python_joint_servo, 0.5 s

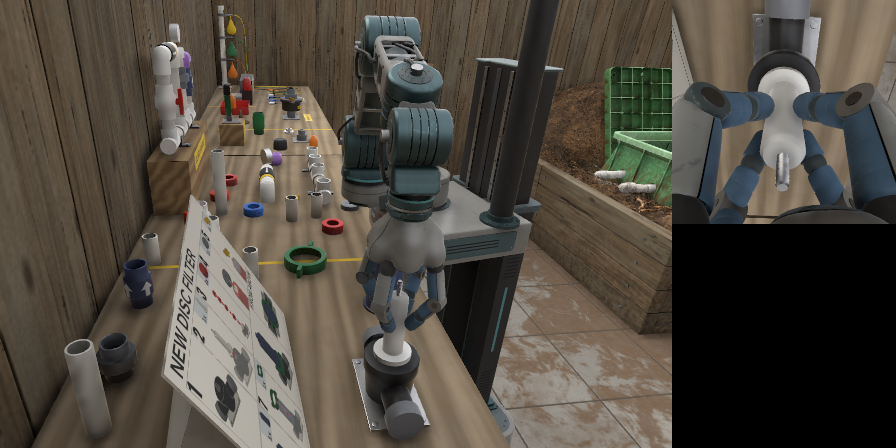R joints -11 -64 30 83 1 66 -53, 346 455 154, 1 0 -100, -60 80 0, 28, tips 0 -24 158, 24 0 158, 0 23 158, -23 0 158. Torso joints 577. Base. Camera 629 946 558, -31 -85 -43, -94 33 4
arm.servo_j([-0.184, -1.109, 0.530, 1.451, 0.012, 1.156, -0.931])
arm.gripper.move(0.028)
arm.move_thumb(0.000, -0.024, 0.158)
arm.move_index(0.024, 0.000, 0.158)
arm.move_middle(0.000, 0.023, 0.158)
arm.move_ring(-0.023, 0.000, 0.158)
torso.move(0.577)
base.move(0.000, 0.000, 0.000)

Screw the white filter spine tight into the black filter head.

arm.servo_j([-0.223, -1.061, 0.514, 1.478, 0.005, 1.149, -0.006])
arm.gripper.move(0.010)
arm.move_thumb(0.000, -0.005, 0.148)
arm.move_index(-0.005, 0.000, 0.142)
arm.move_middle(0.000, -0.006, 0.142)
arm.move_ring(0.005, 0.000, 0.142)
